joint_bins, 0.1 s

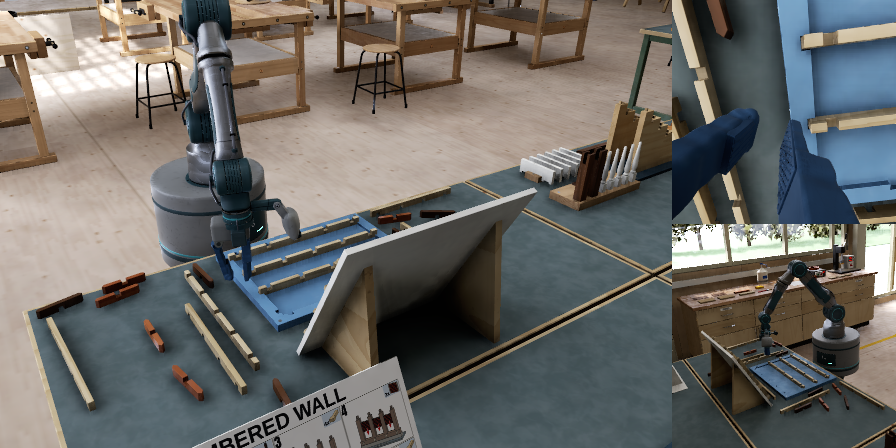R joints 39 32 114 2 33 6, 422 -305 65, 2 1 -100, 73 69 2, 24. Torso joints 170. Base. Camera 1267 -1145 825, -50 72 -47, 82 57 0

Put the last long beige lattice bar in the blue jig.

133 134 116 128 135 105 68 128 128 128 128
